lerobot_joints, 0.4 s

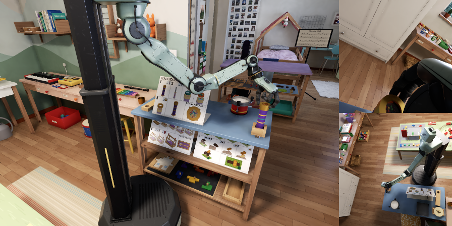R joints -7 41 71 -31 -91 53, 803 -6 206, 1 1 -100, 61 -79 0, 51, tips 19 20 149, 31 90 150, 9 90 149, -13 50 69. Torso joints 650. Base. Camera 109 -903 665, 12 88 -46, 99 -15 -2
{"j1.pos": -7.0, "j2.pos": 41.4, "j3.pos": 71.1, "j4.pos": -30.8, "j5.pos": -90.6, "j6.pos": 53.3, "grip.pos": 44, "thumb_x.pos": 19.2, "thumb_y.pos": 19.9, "thumb_z.pos": 148.6, "index_x.pos": 30.9, "index_y.pos": 89.7, "index_z.pos": 150.0, "middle_x.pos": 8.5, "middle_y.pos": 89.8, "middle_z.pos": 149.4, "ring_x.pos": -13.4, "ring_y.pos": 50.1, "ring_z.pos": 69.2, "t1.pos": 649.8, "forward.pos": 0.0, "left.pos": 0.0, "turn_left.pos": 0.0}

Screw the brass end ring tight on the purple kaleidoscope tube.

{"j1.pos": -9.2, "j2.pos": 49.9, "j3.pos": 54.6, "j4.pos": -37.4, "j5.pos": -98.5, "j6.pos": 77.8, "grip.pos": 31, "thumb_x.pos": 21.1, "thumb_y.pos": 36.0, "thumb_z.pos": 146.5, "index_x.pos": 30.0, "index_y.pos": 81.2, "index_z.pos": 148.9, "middle_x.pos": 8.3, "middle_y.pos": 82.4, "middle_z.pos": 147.7, "ring_x.pos": -13.4, "ring_y.pos": 50.6, "ring_z.pos": 68.1, "t1.pos": 649.7, "forward.pos": 0.3, "left.pos": 0.0, "turn_left.pos": 0.0}
